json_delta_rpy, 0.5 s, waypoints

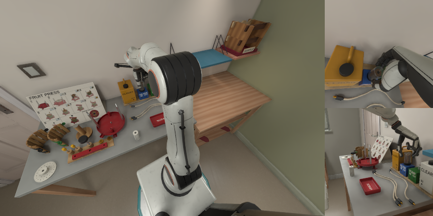R 705 -71 151, -1 2 -100, 86 -50 -2, 55, tips 22 28 177, 33 104 178, 8 104 178, -14 57 93, -30 56 85. Camera 10 119 666, 57 -32 -76, -48 -88 0

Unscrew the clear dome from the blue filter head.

{"arm": {"position": {"x": 0.8, "y": 0.4, "z": 0.1}, "rotation": {"roll": -1.2, "pitch": 0.2, "yaw": -40.7}, "grip": 0.33, "thumb": {"thumb_x": 0.0, "thumb_y": 5.0, "thumb_z": 0.0}, "index": {"index_x": 0.0, "index_y": -4.0, "index_z": 0.0}, "middle": {"middle_x": 0.0, "middle_y": -5.0, "middle_z": 0.0}, "ring": {"ring_x": -0.1, "ring_y": 0.0, "ring_z": 0.2}, "little": {"little_x": 0.3, "little_y": 0.0, "little_z": 0.0}}}
